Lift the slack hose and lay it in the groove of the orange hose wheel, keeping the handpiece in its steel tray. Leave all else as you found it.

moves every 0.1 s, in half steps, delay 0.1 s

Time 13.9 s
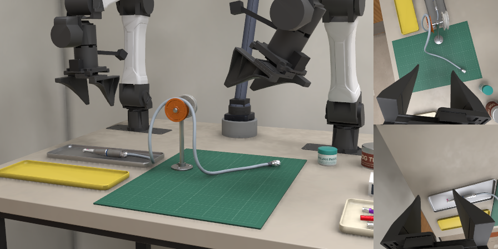C511 R441549568501600501589499454075 L523527488454585525570518569075

hold
hold
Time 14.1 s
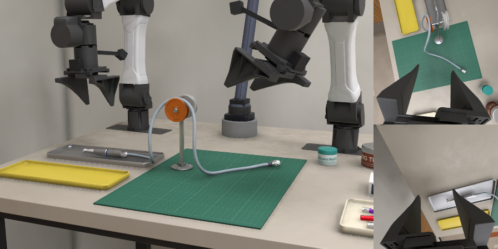C511 R441549568501600501589499454075 L523527488454585525570518569075

done
